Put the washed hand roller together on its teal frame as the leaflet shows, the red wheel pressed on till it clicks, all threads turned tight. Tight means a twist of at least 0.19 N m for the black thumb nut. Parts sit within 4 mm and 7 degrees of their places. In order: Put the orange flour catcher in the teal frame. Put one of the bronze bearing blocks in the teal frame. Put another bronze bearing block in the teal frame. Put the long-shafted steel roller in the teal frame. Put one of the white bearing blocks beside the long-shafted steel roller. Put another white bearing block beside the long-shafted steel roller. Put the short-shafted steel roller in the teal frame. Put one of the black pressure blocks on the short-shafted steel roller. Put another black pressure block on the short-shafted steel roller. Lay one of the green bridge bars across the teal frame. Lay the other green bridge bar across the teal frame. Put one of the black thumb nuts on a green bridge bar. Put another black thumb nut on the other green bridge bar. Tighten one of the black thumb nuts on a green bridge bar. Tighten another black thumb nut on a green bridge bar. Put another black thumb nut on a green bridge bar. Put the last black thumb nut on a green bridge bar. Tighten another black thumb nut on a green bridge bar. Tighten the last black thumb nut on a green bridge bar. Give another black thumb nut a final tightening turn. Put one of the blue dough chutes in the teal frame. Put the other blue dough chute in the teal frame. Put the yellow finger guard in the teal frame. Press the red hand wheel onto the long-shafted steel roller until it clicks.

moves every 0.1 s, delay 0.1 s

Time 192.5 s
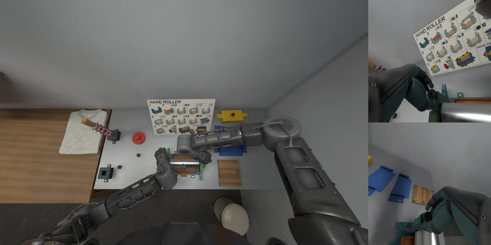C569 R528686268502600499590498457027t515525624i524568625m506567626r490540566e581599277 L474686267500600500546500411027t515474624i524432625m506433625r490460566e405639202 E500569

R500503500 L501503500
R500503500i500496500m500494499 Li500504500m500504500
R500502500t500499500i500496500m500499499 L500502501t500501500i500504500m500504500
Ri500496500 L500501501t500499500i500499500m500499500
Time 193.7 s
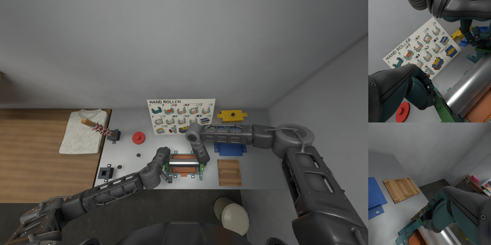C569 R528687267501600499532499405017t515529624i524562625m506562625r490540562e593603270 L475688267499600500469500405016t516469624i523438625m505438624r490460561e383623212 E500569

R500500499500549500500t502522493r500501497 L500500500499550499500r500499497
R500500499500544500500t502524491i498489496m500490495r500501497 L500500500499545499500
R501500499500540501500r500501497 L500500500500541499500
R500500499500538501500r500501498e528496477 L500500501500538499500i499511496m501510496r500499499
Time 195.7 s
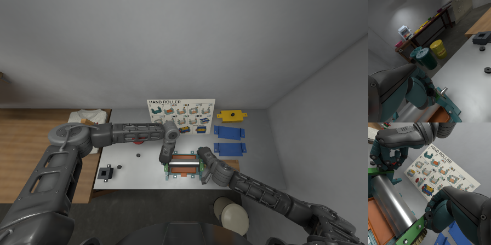C569 R527687267498600499473501596017t513530624i523561625m506562625r490543556e615627204 L474687268500600498537501593016t515469624i524438625m507438625r489457556e410600273 E500569

R500499500500549499500 L499500500501548501500
R499499499500526498500 L499500500500524501500
hold
R499500500500501499500 L499500500500500500500
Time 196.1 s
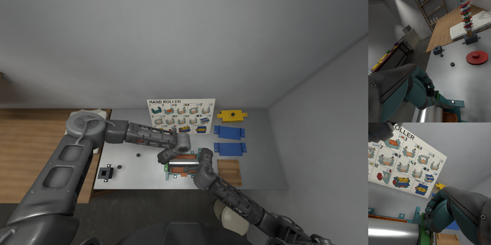C569 R527687268499600500537500593017t515530624i523561625m506562625r490543556e594639192 L474687268499600499586501551016t514469624i524438625m507438625r489457556e422596279 E500569

Lt503476491m499511495
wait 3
R498499500
hold
hold
R498499500500505500500t502512497i499494499m500494498 L499500500500505500500t501488497i499505499m500505498
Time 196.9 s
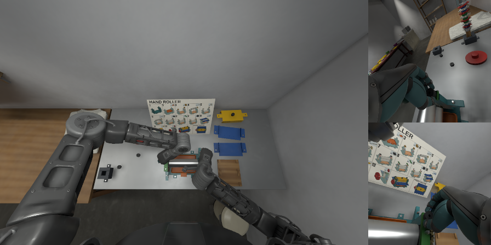C569 R527687268500600500538500593016t515530624i523561625m506562625r490543556e593640192 L474687268499600499586501551016t514469624i524438625m506438625r489457556e422596279 E500569

Rt501500500i500499500m500499500 L499499500t499500500i500501500m500501500
R498497500500483501500t500498500i500502500m500502500 L499498500500483500500t500502500i500498500m500498500e493500498
R498496500500457501500t501496500i500504500m500503500 L499497500500457500500t500503500i500496500m500496500
R499495500500443500500m500502499e568464531 L500495500500443500500
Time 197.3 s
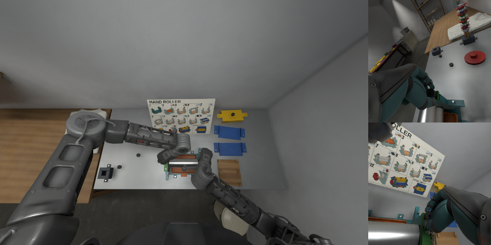C569 R526687268500600500533500594020t514529624i524563625m506564626r490543556e595639193 L474687268499600499583501555020t514472625i525437625m506437625r489457556e421596279 E500569

R499496499500440500500t500498500i500502500e565458539 L500495499500441500500
R500497499500440500500i500501500m500501500r500499503e556454544 L500497500500440500500
R501499498499441501500i500501500m500501500r500498506 L500499500500441499500t500501500r500501503
R502499499499447501500r500498506 L499500500500447499500t501501500i500499500m500499500r500501505e460501476
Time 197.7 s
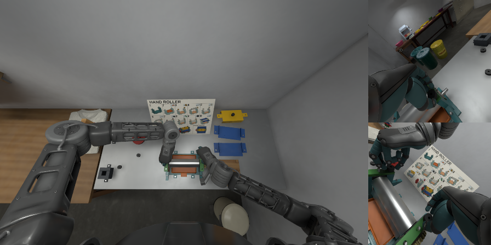C569 R526685267500600500452500588025t515526624i523566625m506566625r490543556e620623208 L474686267500600499515501599025t514474624i524434625m506434625r489457556e406599272 E500569

R502499501499454501500i500501500m501501500r500499505 L500500500500454499500r500501505
R502500501500457501500i500501500r500499504 L501500500500457499500i499499500r501501505
R501500501500458501500r500500503 L500500500500458500500r501501505
R501501500499458500500r500500502 L499500500500459500500e472495476
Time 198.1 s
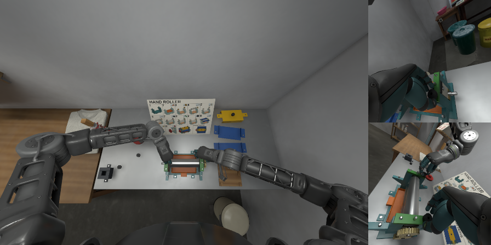C569 R527685267499600500404500529027t515525624i523567625m506567625r490540564e628607229 L475685268500600499440501580026t515474624i524433625m506433625r490459562e387599258 E500569

R500500501499457500500 L499500500500459499500r500501503
R500500501499456500500r500500501 L499500500500457499500
R500500500499455500500 L500500499500455499500e477500469
R500500500500456500500 L501499499500457499500e481510462
